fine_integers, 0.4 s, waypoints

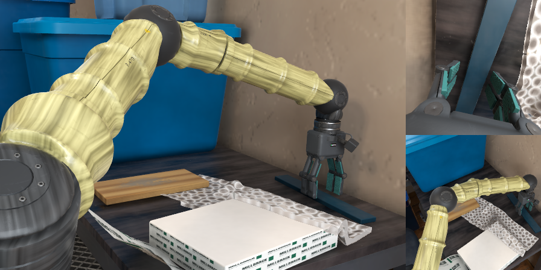R 423 -1009 857, -1 1 -100, 11 99 1, 67. Camera -374 -182 1226, 84 -50 -21, -51 -86 2
42281,-100912,85696,-1647,-31290,-190,6688

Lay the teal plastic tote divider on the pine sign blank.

42298,-100895,84674,-1651,-31299,-154,6688
